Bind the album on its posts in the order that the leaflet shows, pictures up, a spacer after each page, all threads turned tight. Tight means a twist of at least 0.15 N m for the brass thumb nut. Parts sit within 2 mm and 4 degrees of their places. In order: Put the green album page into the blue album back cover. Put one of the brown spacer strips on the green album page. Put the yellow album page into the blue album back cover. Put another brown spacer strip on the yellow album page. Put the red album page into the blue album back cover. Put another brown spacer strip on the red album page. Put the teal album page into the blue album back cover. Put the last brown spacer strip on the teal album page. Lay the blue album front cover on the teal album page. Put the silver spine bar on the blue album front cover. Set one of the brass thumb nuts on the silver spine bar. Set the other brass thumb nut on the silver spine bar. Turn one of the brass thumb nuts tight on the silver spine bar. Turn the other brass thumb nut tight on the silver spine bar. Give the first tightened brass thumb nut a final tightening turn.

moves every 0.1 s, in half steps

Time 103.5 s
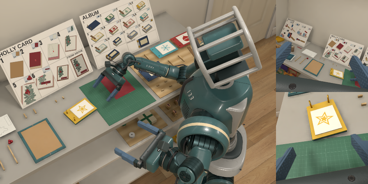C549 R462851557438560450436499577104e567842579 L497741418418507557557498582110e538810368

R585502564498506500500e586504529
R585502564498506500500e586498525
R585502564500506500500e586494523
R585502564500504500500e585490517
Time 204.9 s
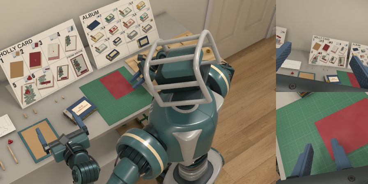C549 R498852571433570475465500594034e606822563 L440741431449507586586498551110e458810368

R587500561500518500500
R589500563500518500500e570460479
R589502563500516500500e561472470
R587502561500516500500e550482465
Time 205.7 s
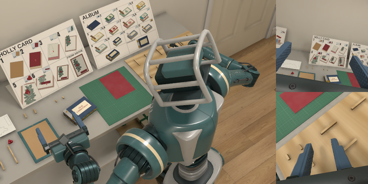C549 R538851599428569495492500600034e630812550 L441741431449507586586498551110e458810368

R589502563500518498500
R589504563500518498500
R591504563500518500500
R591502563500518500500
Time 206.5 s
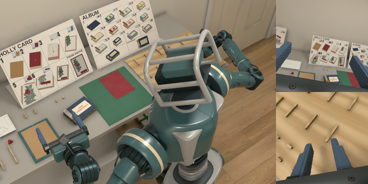C549 R577851627430570514519500598034e633812546 L441741431449507586586498551110e458810368

R589500563500518500500
R591502563500518500500
R589500563500518498500
R584500560500518498500
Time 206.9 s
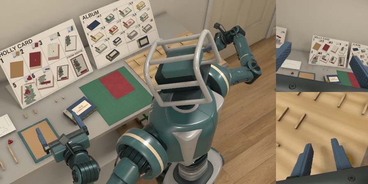C549 R596851640432569523532500595034e631808552 L441741431449507586586498551110e458810368

R571500549502514500500
R551500536502510500500
R531500520500506498500
hold
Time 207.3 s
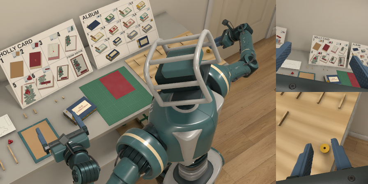C549 R606851646433569527537500593034e628804558 L441741431449507586586498551110e458810368

R502502502
hold
hold
hold
R492516503500502500497
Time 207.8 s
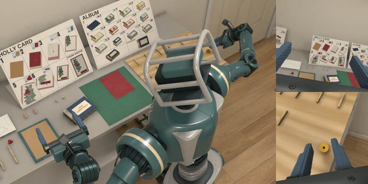C549 R606852647433570527538500593034e628804559 L440741431449507586586498551110e458810368

R486532504
R486540504500500500500
R489538506
R492532503
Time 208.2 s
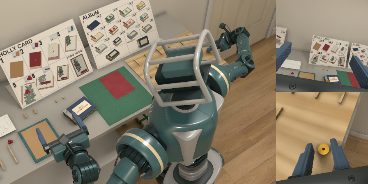C549 R603859648433569527538500593031e625807560 L441741431449507586586498551110e458810368

R496524501
R500514500
hold
hold
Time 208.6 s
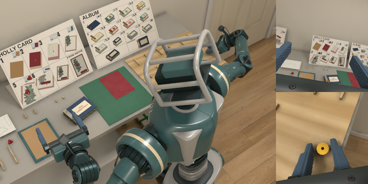C549 R602862648433569527538500593031e623808561 L440741431449507586586498551110e458810368

R500500500500500500479
hold
hold
hold
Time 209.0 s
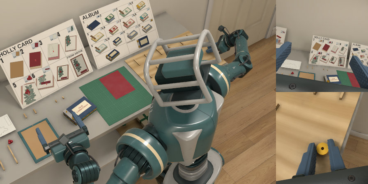C549 R602862648433569527538500593022e623808561 L440741431449507586586498551110e458810368

R500496500
R498482500
R494466497
R469458482500494500500
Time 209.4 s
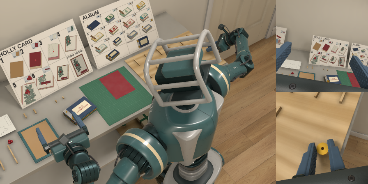C549 R602859648434570527538500592022e625807560 L440741431449507586586498551110e458810368

R441460465500488500500
R421476452500484502500
R410490445500482502500e514522468
R406498442500482502500
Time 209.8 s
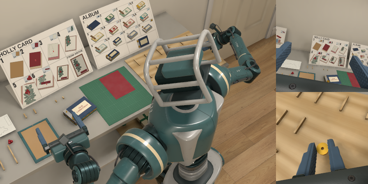C549 R587853638431570521528499596022e631809552 L440741431449507586586498551110e458810368

R404500442498482500500
R404500442498480500500
R406500444500480502500
R406500444500482502500
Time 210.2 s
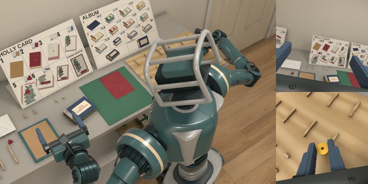C549 R566853626429570511515499599022e631811550 L440741431449507586586498551110e458810368

R406498442498482500500
R408498441500482500500
R408498443500482500500
R408498443500482502500
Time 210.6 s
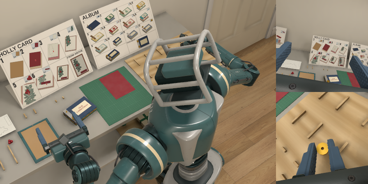C549 R546853613429570501502500600022e629811552 L441741431449507586586498551110e458810368

R408498443500482502500
R408498443500482500500
R408498443500480500500
R408498443500480500500e458510534
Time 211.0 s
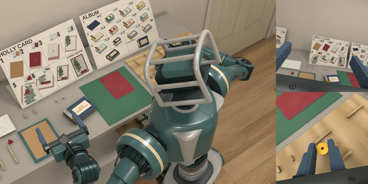C549 R529852602429570493490500599022e624810559 L441741431449507586586498551110e458810368

R408498445500482500500
R408500445500484500500
R408500445500482502500
R408498443498482502500
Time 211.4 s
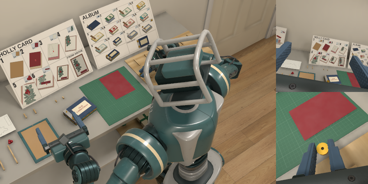C549 R509852590431570483476500597022e612815565 L440741431449507586586498551110e458810368

R408498443498482500500
R408498443500482500500
R408498443500482500500
R408500445500482500500
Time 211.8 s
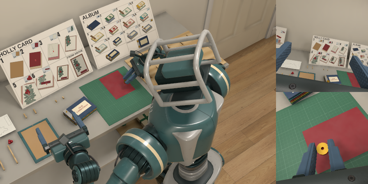C549 R489852577433570473463500593022e593823567 L440741431449507586586498551110e458810368

R408500445500482500500
R410498443500482500500e404522490
R410498443500484502500
R408498443500484502500
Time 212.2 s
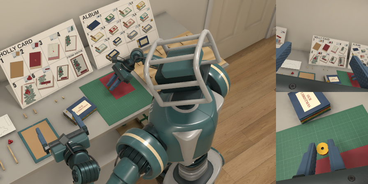C549 R466852564438569463449500586022e572827566 L440741431449507586586498551110e458810368

R410500445500482500500
R410498445500482500500
R410498445500484500500
R410498445502484500500
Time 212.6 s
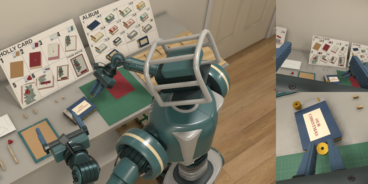C549 R447852551444569455438501579022e551826562 L440741431449507586586498551110e458810368

R410500445502482500500
R412500447500484502500
R421498452500486502500
R441498465500490500500
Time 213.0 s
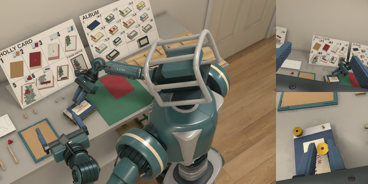C549 R428851540450570448428500570022e530818554 L440741431449507586586498551110e458810368

R461498477500494500500
R481502490
hold
R500500502500500500500
